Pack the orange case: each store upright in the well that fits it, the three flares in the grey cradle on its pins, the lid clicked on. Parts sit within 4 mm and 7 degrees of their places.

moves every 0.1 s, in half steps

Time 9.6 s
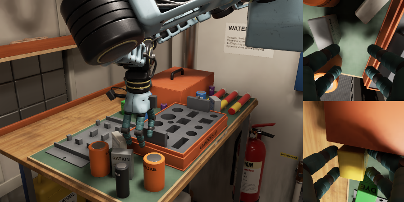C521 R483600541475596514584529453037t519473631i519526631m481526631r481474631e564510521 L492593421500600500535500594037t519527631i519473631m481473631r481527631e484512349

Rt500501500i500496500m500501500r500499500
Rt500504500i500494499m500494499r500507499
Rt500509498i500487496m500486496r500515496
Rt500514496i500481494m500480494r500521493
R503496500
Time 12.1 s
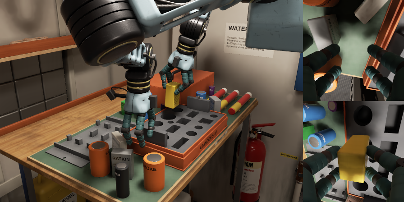C521 R520579487476596516580529447032t519476630i519524631m481525631r481476630e571486530 L492593421500600500535500594037t519527631i519473631m481473631r481527631e484512350

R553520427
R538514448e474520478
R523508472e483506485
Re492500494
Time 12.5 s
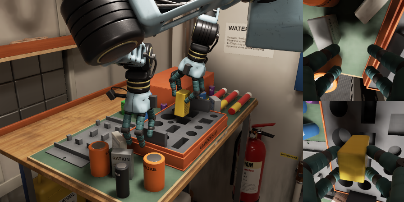C521 R528583476476596516579528445032t519476630i519524631m481525631r481476630e566490527 L492593421500600500535500594037t519527631i519473631m481473631r481527631e484512350

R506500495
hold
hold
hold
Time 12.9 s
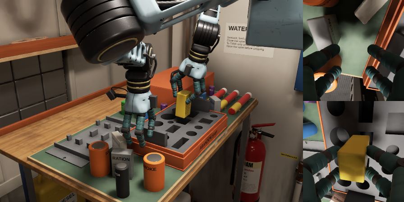C521 R528583475477596516579528445032t519476630i519524631m481525631r481476630e566490526 L492593421500600500535500594037t519527631i519473631m481473631r481527631e484511350

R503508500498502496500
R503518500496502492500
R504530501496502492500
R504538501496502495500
